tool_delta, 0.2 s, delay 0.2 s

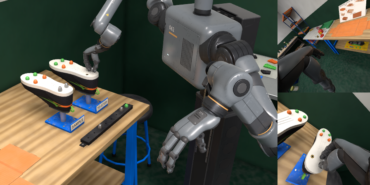R -185 782 1603, -1 100 -1, -81 0 59, 11, tips 17 30 124, 24 55 125, 6 60 125, -13 40 67. L 143 596 751, 0 100 0, 89 0 45, 96, tips 17 13 122, 29 -106 123, 6 -107 125, -18 -107 121. Base. Camera 978, 2 49 87, 100 -5 0

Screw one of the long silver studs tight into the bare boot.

R497503501500500611489t502514496i499493497m500492497r500500495 L501499500500500500500 B500500500
